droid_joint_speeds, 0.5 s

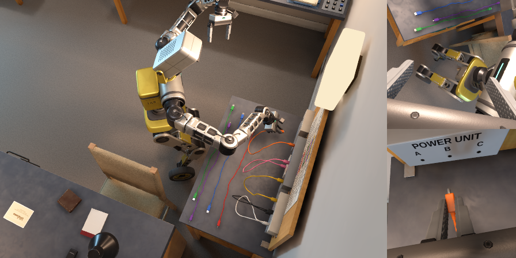R joints 86 44 -101 87 52 -66 81, 605 -286 101, 53 -24 -81, -42 -91 -1, 12. L joints 106 43 -55 93 136 -107 14, 337 130 465, -20 -53 -82, -84 -34 43, 110. Torso joints 385. Base. Camera 133 -1011 1823, 0 43 -90, 98 -15 -8

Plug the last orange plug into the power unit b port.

[-0.08, -0.22, 0.05, -0.57, 0.06, 0.08, -0.14, 1.00, 0.00, 0.00, 0.00, 0.00, 0.00, 0.00, 0.00, 0.00, 0.000, 0.000, 0.000, 0.000]
